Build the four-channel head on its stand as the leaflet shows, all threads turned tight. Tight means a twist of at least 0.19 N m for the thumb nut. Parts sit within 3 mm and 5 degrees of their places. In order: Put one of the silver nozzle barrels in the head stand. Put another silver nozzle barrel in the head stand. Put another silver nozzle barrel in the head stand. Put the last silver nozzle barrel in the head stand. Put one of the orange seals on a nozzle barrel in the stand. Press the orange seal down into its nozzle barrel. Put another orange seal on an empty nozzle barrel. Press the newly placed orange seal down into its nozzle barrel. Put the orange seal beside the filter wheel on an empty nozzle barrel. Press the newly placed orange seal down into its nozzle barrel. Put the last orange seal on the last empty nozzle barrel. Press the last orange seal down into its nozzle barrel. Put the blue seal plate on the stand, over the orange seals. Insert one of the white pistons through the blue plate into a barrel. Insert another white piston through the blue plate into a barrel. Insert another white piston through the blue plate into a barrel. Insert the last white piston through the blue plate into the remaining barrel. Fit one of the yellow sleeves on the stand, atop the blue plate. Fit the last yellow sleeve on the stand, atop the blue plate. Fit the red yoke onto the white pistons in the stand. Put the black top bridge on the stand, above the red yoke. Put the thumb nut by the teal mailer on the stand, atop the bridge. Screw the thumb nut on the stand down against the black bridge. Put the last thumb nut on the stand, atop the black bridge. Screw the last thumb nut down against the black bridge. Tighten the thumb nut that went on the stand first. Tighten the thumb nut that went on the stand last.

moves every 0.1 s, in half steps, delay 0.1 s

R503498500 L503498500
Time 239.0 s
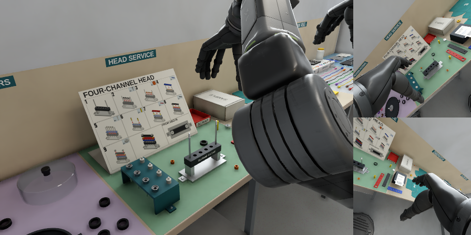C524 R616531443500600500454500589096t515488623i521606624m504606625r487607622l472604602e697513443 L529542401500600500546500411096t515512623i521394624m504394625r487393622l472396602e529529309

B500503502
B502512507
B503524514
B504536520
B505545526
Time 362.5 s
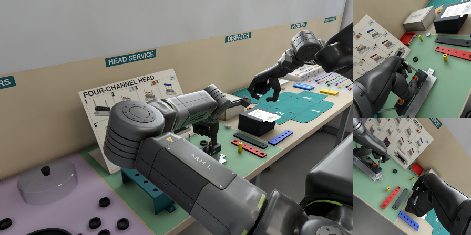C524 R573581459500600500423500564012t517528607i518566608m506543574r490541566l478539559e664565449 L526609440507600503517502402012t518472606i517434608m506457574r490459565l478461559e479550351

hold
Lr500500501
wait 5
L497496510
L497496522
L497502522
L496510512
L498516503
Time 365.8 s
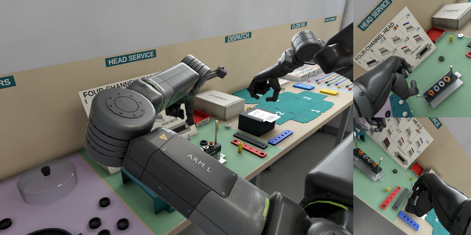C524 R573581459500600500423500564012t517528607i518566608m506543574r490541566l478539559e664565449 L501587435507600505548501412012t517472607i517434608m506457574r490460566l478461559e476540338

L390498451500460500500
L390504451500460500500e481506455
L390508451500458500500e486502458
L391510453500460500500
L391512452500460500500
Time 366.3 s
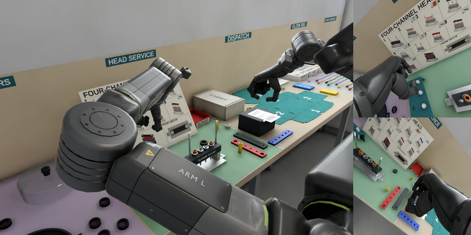C524 R573581459500600500423500564012t517528607i518566608m506543574r490541566l478539559e664565449 L474587423505600507575501434011t517471606i517434608m506457574r490460566l478461559e471541326

L391516452500460500500
L391518452499460502500
L393520454497460500500e492512487
L393522454500460500500e493512490
L396524453500460500500e494512488
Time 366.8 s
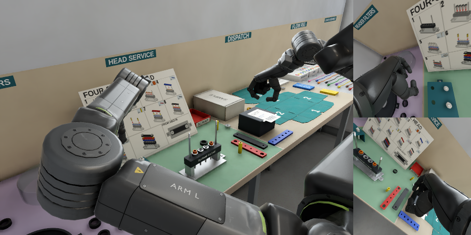C524 R573581459500600500423500564012t517528607i518566608m506543574r490541566l478539559e664565449 L447592412503600508593500463011t517471606i517434608m506457574r490460566l478461559e467545319

L398526454500462500500
L412522462500468500500
L435518471500476500500
L462508481499486502500
L484502491
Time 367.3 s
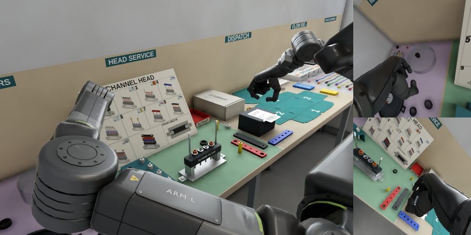C524 R573581459500600500423500564012t517528607i518566608m506543574r490541566l478539559e664565449 L424598403501600509600500492011t517471606i517434608m506457574r490460566l478461559e466549318

hold
L503498500502500501500
hold
hold
hold
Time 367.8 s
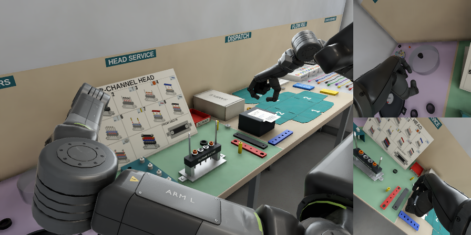C524 R573581459500600500423500564012t517528607i518566608m506543574r490541566l478539559e664565449 L422598402500600509600500494011t517471606i517434608m506457574r490460566l478461559e465550318

hold
hold
L503498500
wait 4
B503506500
B508516500
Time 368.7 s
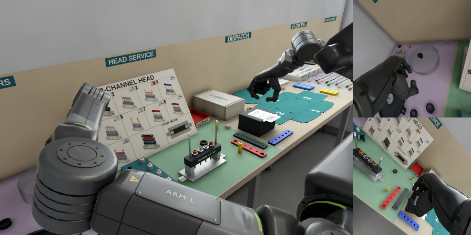C524 R573581459500600500423500564012t517528607i518566608m506543574r490541566l478539559e664565449 L422598402500600509600501494011t517471606i517434608m506457574r490460566l478461559e465550318

B515529500
B520539500
B524548500
B527553500
B528556500
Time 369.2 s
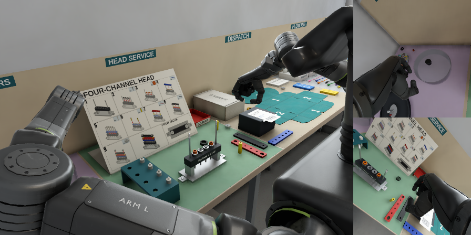C524 R555581455500600500423500564012t517528607i518566608m506543574r490541566l478539559e646564445 L404598398500600509600501494011t517471606i517434608m506457574r490460566l478461559e448550314

L504494501500500500500 B528555500
B528554500
B526550500
B522543500
B517534500
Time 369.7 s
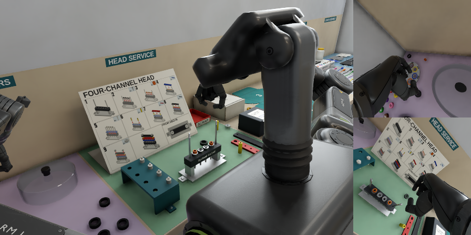C524 R523581447500600500423500564012t517528607i518566608m506543574r490541566l478539559e615565438 L372598391500600509600500494011t517471606i517434608m506457574r490460566l478461559e416550307

B511523500
B506511500
hold
hold
hold
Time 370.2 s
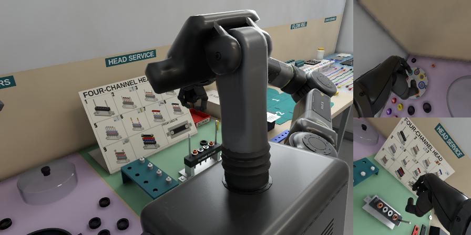C524 R511581445500600500423500564012t517528607i518566608m506543574r490541566l478539559e603565435 L361598388500600509600500494011t517471606i517434608m506457574r490460566l478461559e404549304

hold
hold
hold
hold
hold
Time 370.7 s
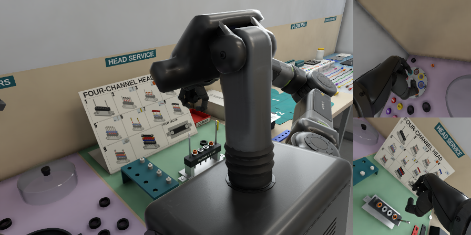C524 R512581445500600500423500564012t517528607i518566608m506543574r490541566l478539559e603565435 L361598388500600509600500494011t517471606i517434608m506457574r490460566l478461559e404550304

L493508510
L482522522
L467542540
L456556552
L450568560
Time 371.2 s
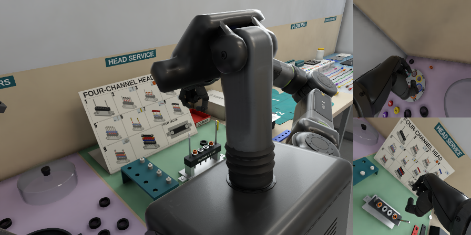C524 R512581445500600500423500564012t517528607i518566608m506543574r490541566l478539559e603565435 L358602392500600509600500494011t517471606i517434608m506457574r490460566l478461559e404553310

L452572561
L459572552
L468570538
L481558521
L493544507
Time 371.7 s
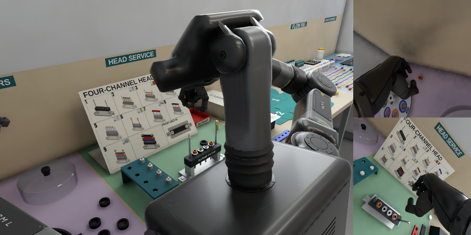C524 R512581445500600500423500564012t517528607i518566608m506543574r490541566l478539559e603565435 L347620406501600508600500494011t517471606i517434608m506457574r490460566l478461559e409566330

L498522499
hold
hold
L501498498
hold
hold
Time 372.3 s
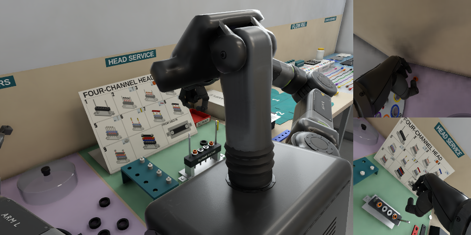C524 R512581445500600500423500564012t517528607i518566608m506543574r490541566l478539559e603565435 L345626407500600509600500494011t517471606i517434608m506457574r490460566l478461559e410570332

hold
L501508498e504500505
L501520498
L500526497
L501526496
hold
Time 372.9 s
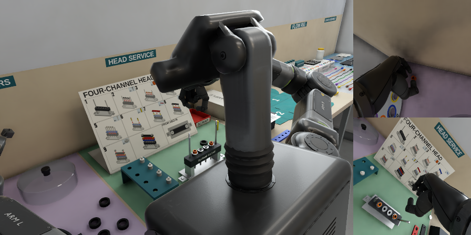C524 R512581445500600500423500564012t517528607i518566608m506543574r490541566l478539559e603565435 L346630407500600508600500494011t517471606i517434608m506457574r490460566l478461559e410571333

L502506497
hold
hold
Lt500496500i500505500
hold
Li500505500
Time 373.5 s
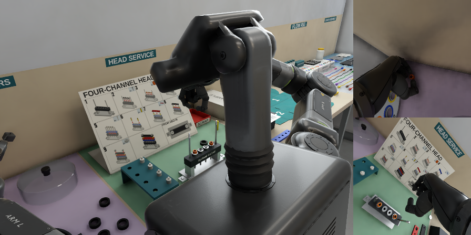C524 R512581445500600500423500564012t517528607i518566608m506543574r490541566l478539559e603565435 L346632407500600509600500494010t517471606i517435608m506457574r490460566l478461559e410573333

Lt500498500i500505500
Li501505500
Lt500498500i501505500
Lt500501499i500501499
Lt501498498i501502497m500500498r500500498l501500499
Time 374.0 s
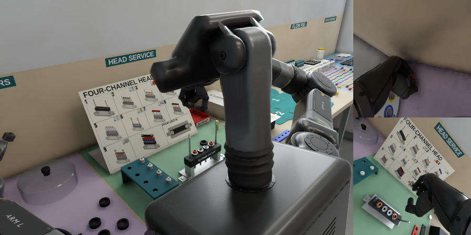C524 R512581445500600500423500564012t517528607i518566608m506543574r490541566l478539559e603565435 L346632407500600509600500494003t517467607i518442609m506457574r490460566l478461559e410573333

Lt501497498i501504497m500500497r500500497l501500497
Lm500500497
Lt500497499m500500497r500500497l501500497
Lt500497499i500505498m500500497r500500497l501500498
Lm500500497l500500498
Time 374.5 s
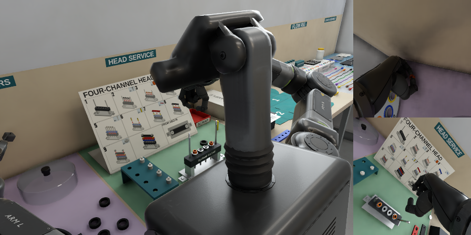C524 R512581445500600500423500564012t517528607i518566608m506543574r490541566l478539559e603565435 L346632407500600509600500494002t518466606i519442608m507457571r490460563l479461556e410573333

Lm500500497r500500497l500500498
hold
R501498498 L501494498m500500497r500499497l500499498
R509498504 L504478498
R520498514 L513458499502502501500m500500497l500499498
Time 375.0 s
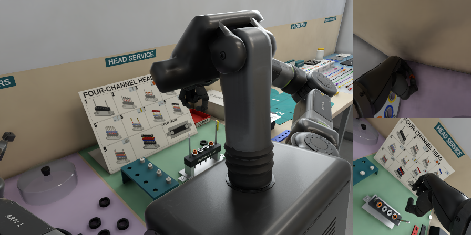C524 R512581445500600500423500564012t517528607i518566608m506543574r490541566l478539559e603565435 L346632407500600508600500494002t518466606i518442608m507456566r491459558l479460553e410573333

R534496524 L542440503503510502500m500499498r499499498
R544496528 L574432506502516504500
R540498526 L597432508501520506500e489436450
R529498518 L606438509503522507500m500499499r500498499l500499499e493442461
R515498510 L608444510504522505500e499448467
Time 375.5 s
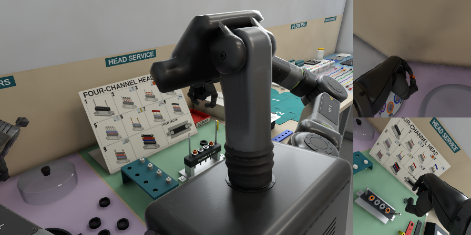C524 R520581451500600500423500564012t517528607i518566608m506543574r490541566l478539559e609567432 L361617409497599510599504484002t518466606i518442608m507456563r490458556l478459551e407562324

L610448511504522505500
L610450511504522505500
L611452513503524507500
L610452511504524505500
L612452511502524504500e513466499
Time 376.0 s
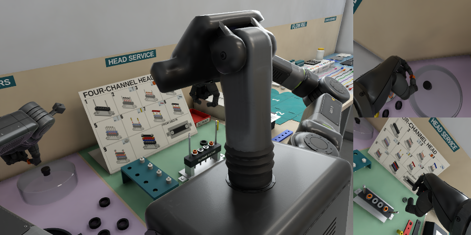C524 R521581452500600500423500564012t517528607i518566608m506543574r490541566l478539559e611568431 L388605412494599514593511465003t518466606i518442608m507455562r490457556l478458551e407551318

L612454511502522504500e519462508
L612456511503522507500e521464515
L614458512503524507500e523466516
L612456511503524507500e524466517
L611456510504524505500e527468521
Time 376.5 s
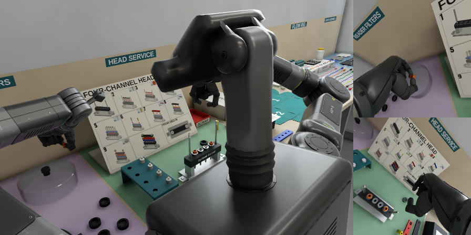C524 R522581452500600500423500564012t517528607i518566608m506543574r490541566l478539559e611568431 L416594416492598518584517448003t518466606i518442608m507455562r490457556l478458551e412542319

L612456511504524505500e529470525
L612458511504522505500e534468529
L612458511503522507500e538468532
L611458510503524507500e541468532
L603462510504522505500e538474529
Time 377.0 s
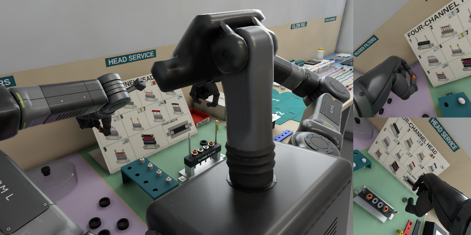C524 R521581452500600500423500564012t517528607i518566608m506543574r490541566l478539559e610568431 L443584420490597523571523433003t518466606i518442608m507455562r490457556l478458551e420534326

L583470507504518505500e536476525
L557480503502512504500e526484519
L530488499
L510494497501502498500
hold
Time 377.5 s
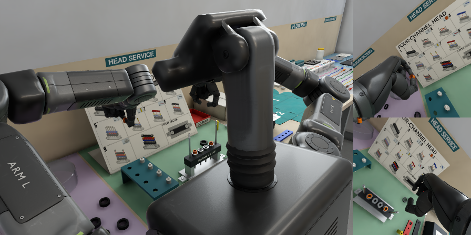C524 R522581452500600500423500564012t517528607i518566608m506543574r490541566l478539559e610568431 L459579421489596525562526426003t518466606i518442608m507455562r490457556l478458551e427529331

hold
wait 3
L498498496
hold
hold
hold
